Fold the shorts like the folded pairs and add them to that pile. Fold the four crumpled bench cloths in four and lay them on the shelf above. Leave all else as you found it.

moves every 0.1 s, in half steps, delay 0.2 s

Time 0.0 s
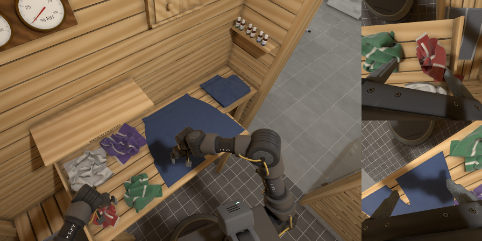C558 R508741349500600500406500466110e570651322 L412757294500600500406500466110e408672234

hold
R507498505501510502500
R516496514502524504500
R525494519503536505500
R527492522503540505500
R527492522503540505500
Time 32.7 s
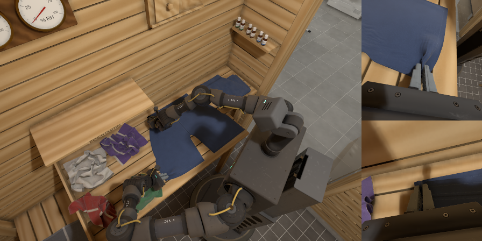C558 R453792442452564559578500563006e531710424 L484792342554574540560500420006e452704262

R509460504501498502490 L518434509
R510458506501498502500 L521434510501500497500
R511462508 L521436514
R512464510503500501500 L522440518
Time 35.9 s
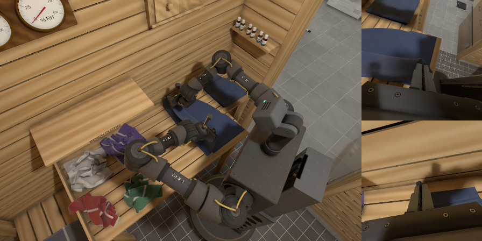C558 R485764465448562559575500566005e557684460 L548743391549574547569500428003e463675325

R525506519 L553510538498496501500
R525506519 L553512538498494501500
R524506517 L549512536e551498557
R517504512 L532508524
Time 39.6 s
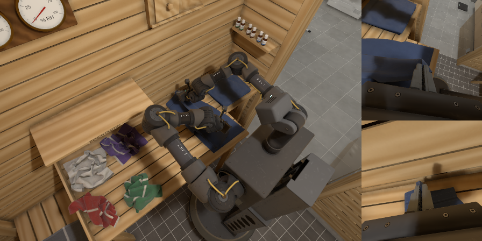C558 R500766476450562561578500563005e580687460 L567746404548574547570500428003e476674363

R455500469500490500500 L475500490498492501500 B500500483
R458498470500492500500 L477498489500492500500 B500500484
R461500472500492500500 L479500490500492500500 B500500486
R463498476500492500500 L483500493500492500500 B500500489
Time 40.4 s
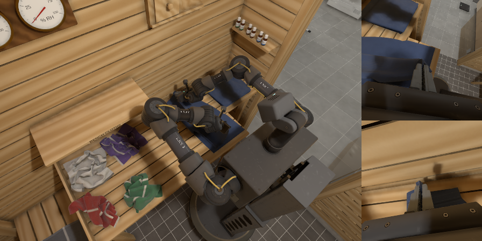C558 R497765474449562560576500565005e581688454 L566746403547575547571500430003e475671370

R487498491 L492500497
R490500494500498500500 L495500498
R496500496500498500500 L497500499
R498500496 L499500498
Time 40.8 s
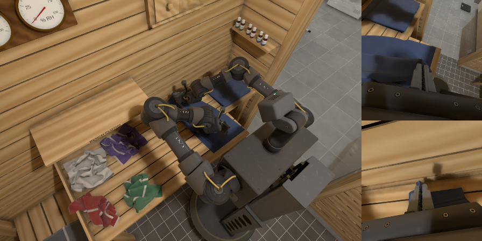C558 R494765472448562559575500566005e580688453 L565746403546575548572500431003e474671370

hold
hold
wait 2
R510504506493506508500 L515512508498502501500
R518510513486510516500 L529524517497504504500
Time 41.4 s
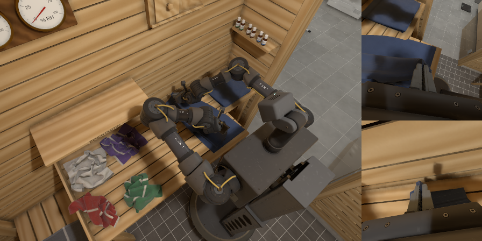C558 R493766471448562559575500566005e579689452 L564746402546575548572500431003e474671370

R525514519481512521500 L538532523496504504500
R523514520481514521500 L539532525494504505500
R521514516481514521500 L538532521494504505500
R518514513482514522500 L534532519496504504500
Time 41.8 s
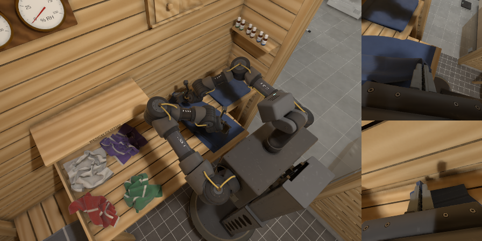C558 R496767473446562557578511562005e584691456 L568750405545576546571500430003e479674374

R518516513482514522500 L532532520497504504500
R518518513481514521500 L532534520496504504500
R518518513481514521500 L532536520496504504500
R518518513481514521500 L532538520496504504500
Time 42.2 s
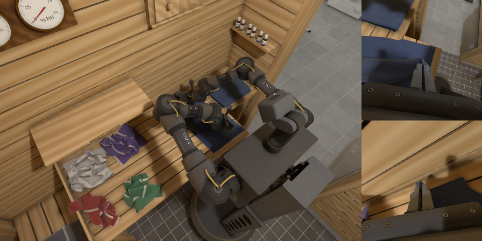C558 R500770476442560555580530551005e592696461 L575757409544579542569500428003e487678380

R515518512483510520500 L530538519496504504500e540522522
R514518511482508518500 L530538519496506506500e542520521
R514520511483508515500 L529540517496506506500e541522520
R513522509482508513500 L529542517496506504500
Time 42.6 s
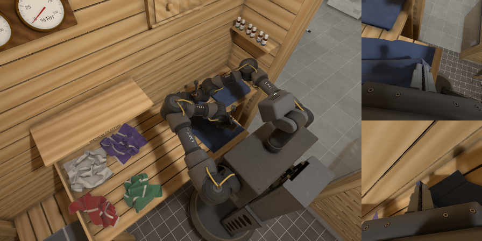C558 R503774479439559553579547539005e600701464 L582764413543582538567500426003e494683385

R511524508484506513500 L527540518496504504500
R512522510485506514500 L526540516496504504500
R511524508485506514500e522522504 L525542514496504504500
R511524508485508514500e520520504 L525544514496506504500
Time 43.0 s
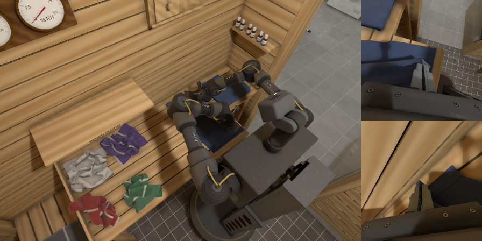C558 R506778481436559549576558529005e605705466 L587772417541585534564500423003e502688388

R508526507484508513500 L523546515496506504500
R507526505484506513500 L521542514496504504500e531534509
R504516504 L514526506497502504500e522526504
R504506503496502504500 L507510501e505514502
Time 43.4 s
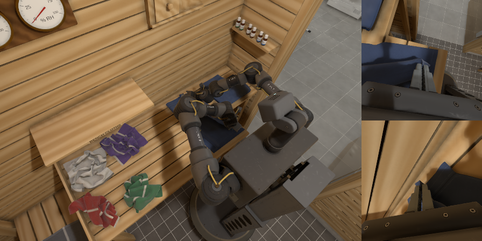C558 R508783482433558546571567519005e610710467 L592781420538587530561500421003e510694391

R498496501
hold
hold
hold
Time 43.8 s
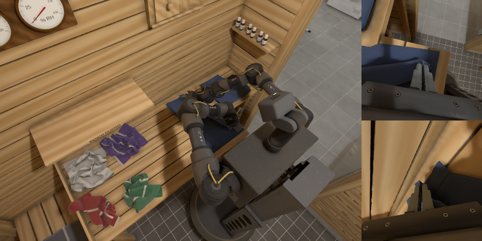C558 R509785483431557544569571515005e612712467 L594785421537588529561501420003e512697391

hold
hold
hold
hold
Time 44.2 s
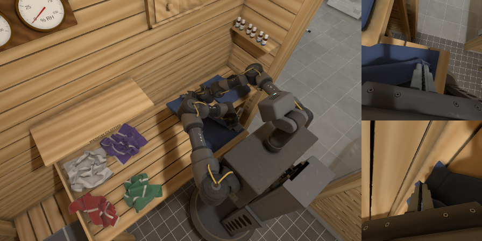C558 R509785483431557544569571515005e612712467 L594785421537588529561501420003e512698391

R495500498 L496498493
R493498495 L493496490
R490498494 L489496487
R490496494 L488494486
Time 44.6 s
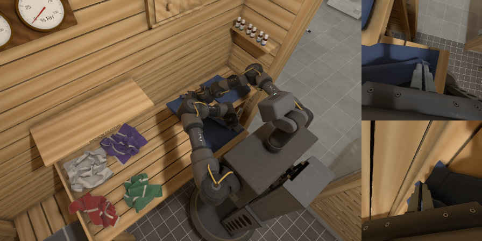C558 R508785483431557544569571515005e612712467 L593785421537588529561501420003e512698391

R491498496 L488496486
R491498496 L488496486
R491498496 L488496486
R491496496 L489494487
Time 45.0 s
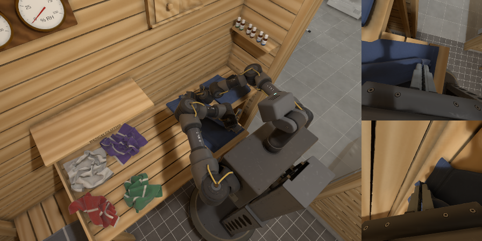C558 R507785481431558544569571515005e610712466 L591784419537588529561501420003e510697391

R494498496 L494496492
hold
hold
hold
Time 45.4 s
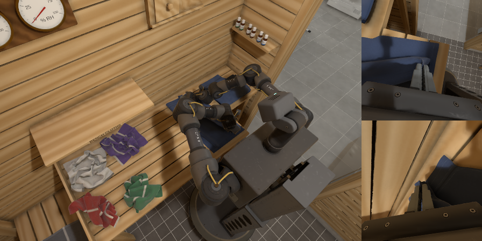C558 R506785480431558544569571515005e609712466 L590784417537588529561501420003e508696390

R497500499500500500514 L499498498499502498517
hold
hold
L499500498
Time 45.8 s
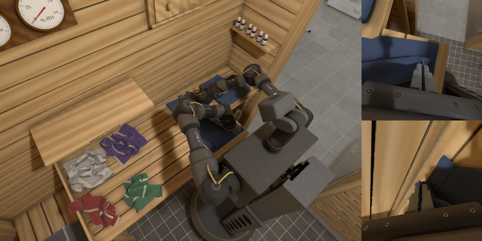C558 R506785480431558544569571515005e609712466 L590784417538588528560500420011e507696390

hold
hold
R505494497500500500509 L497494499501500502513
R513486494 L496484497
R521480492500500500506 L496474497500500500509
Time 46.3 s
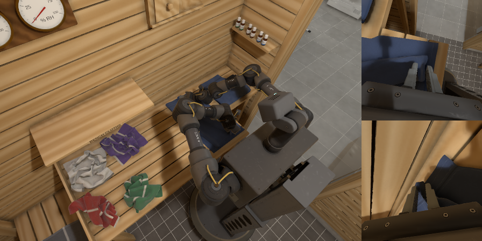C558 R506785481431557544569571515019e609712466 L590784417538588528560500420020e507697390

R525478492 L496470497
R527476491504496498504 L496470496500500500505
R529476490506488495500 L493472495
R531478491510480488504 L490474494500500500500
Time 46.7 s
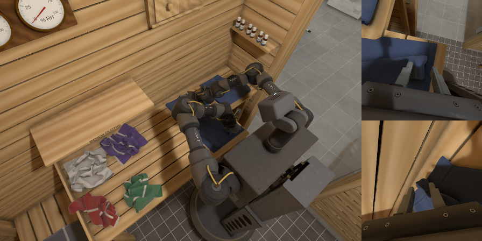C558 R509782479431558544569571515034e612710467 L589779416538588528560500420042e506693390

R534476492511474486500 L488474495
R536476491512470485504 L487474493499500498505
R536476491512470485500 L485472496502500499500
R538478490512470485504e534452510 L482474496502500499503
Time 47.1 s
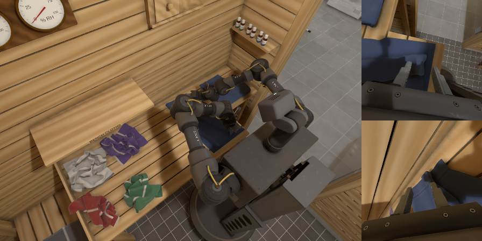C558 R515777477430559539571565527042e618704469 L587774415538588528560500420047e504689389

R537478493512470485500 L479476495
R540480495512470485504 L479478493499500498503
R540480495512470485500 L478478496
R541480497512470485504 L476480496502500499503
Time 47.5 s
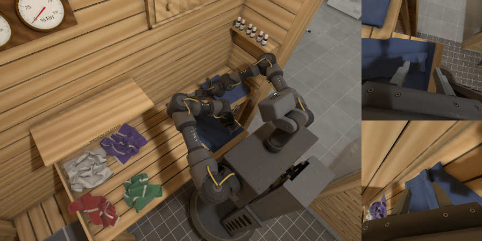C558 R522772476429564530569555547050e625696471 L584769414538588529560500420055e500685387

R541480497512470485500 L473482496
R543482501512470485504 L470482495500500500503
R543482501512470485500 L468484494
R546484502512470483504 L466486495499500498503
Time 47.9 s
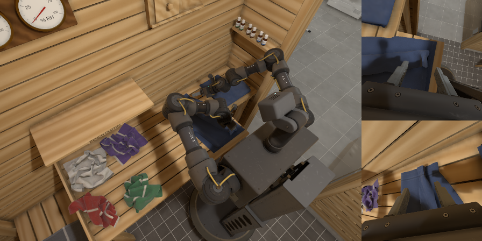C558 R531769475431569522563543565058e633689472 L579765413539587530560500420061e495682385

R547484504512470485500e537480497 L464490496501500497500
R547484505512470485504e538484496 L464492496
R548488507512470485500e536482495 L462494496
R537488506510476488500e522480495 L471494496
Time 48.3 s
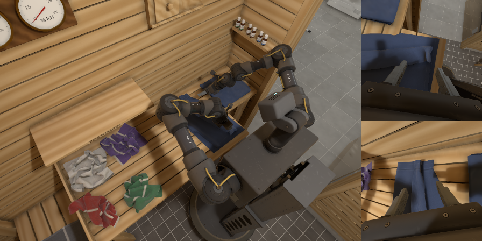C558 R540765475434574514551531580066e640683471 L572762412540587529560500420067e488680381

R521496503505488493500e510488497 L485498496
Re502494499 L495500498500500500503
R500500500
hold
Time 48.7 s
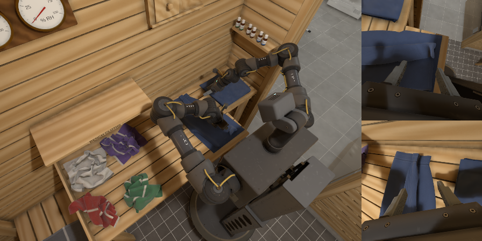C558 R547763476439578509540521589070e645680470 L567761412540587530560500420067e482680378

hold
hold
hold
R484502486504486494503 L498504501499498503500
R467504474507474487506 L497508504497494504500
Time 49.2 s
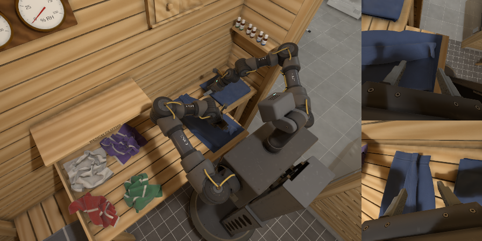C558 R547763476439579509540521589070e645680470 L566761412540587530560500420070e482680378

R457504468510468484500 L494512505497492504500
R455506469509468482503 L493514504496492504503
R460506469509468482500 L493516504496494504500
R462508470510468484503 L497516504496494504500
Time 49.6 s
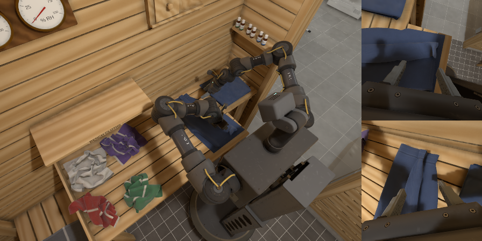C558 R541764472445583503526514595078e637677470 L566763413537588530563500422070e484680379

R464510473508468485500 L497516504496494504500
R465512475508468485503 L497516504496492504500
R466512477510468484500 L495516503496492504500e515496508
R468512476510468484500 L495518503497494504500
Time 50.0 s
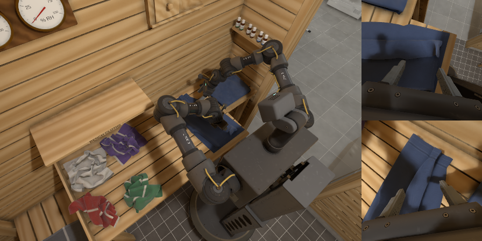C558 R533766466454589497506507600084e622674469 L565766413533590528566499425073e486681380

R469512478510468484500 L497518504497494504503
R472514480509468482505 L497518504496494504500
R474516484509468482500 L497518504496492504500
R475516486510470484503e435508472 L497520504496492504503
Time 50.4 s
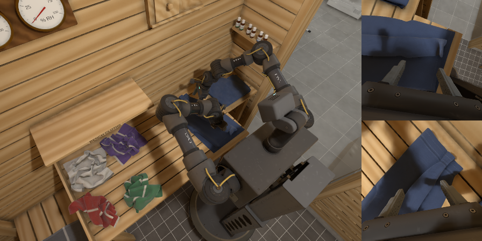C558 R527768462466594494484501599089e607672464 L564770414529592528570499428073e489681382

R477516485510470484500e439512472 L497520504496494504500
R479516488510468484500e441516471 L496520502496494504500
R479516490510468484500e440518470 L499520503496494504500
R482518491510468484505e441520467 L499520503497492504500
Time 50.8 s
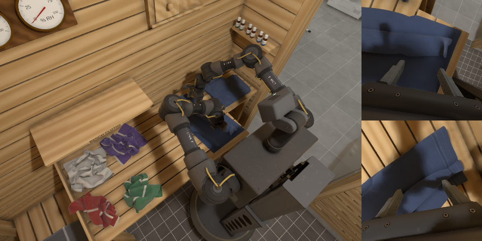C558 R522772459478597493463498593092e594673459 L564774415525593526573499432077e492683384

R485520492508468485500e441514463 L499520503497492504503
R487520496510468484503e443520462 L498522501496492504500
R487518497510468484500e444524461 L498522501496494504500
R490522498508470485500e451532464 L499524503496494504500
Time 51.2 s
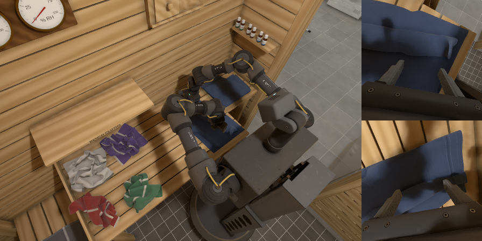C558 R518775457490599496443498582100e582676452 L563778416521595525577500436080e495685385

R489528501505480488500e461538472 L500526504
R487536502e473544482 L502530504
R487542502e480544488 L504532503
R490544503 L504532503
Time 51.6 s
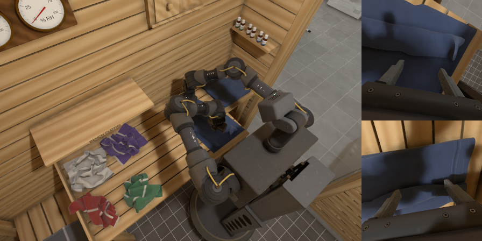C558 R516780457500600499429500571100e572682446 L563783416518596523579500438080e498687387

R490542503 L504530504
R491540504 L505528506
R496532511e493538495 L513522513502500499500
R504522516e501528502 L522514522504500498500
